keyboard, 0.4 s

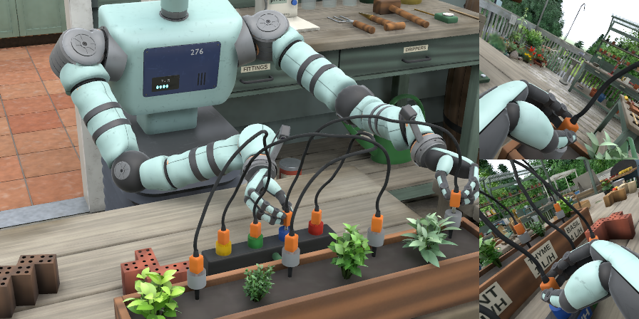R 82 602 1056, 64 34 -69, -73 0 -68, 11, tips 13 27 104, 21 50 105, 6 50 105. L 361 528 995, -28 29 -92, -96 0 29, 10, tips 12 -26 105, 21 -49 106, 5 -50 105. Camera 684, 0 42 91, 100 -1 0

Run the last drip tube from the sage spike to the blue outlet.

R> x11 L> a1 f2 w1 x10 thumb -1 5 3 index 1 -3 2 middle 0 -4 3
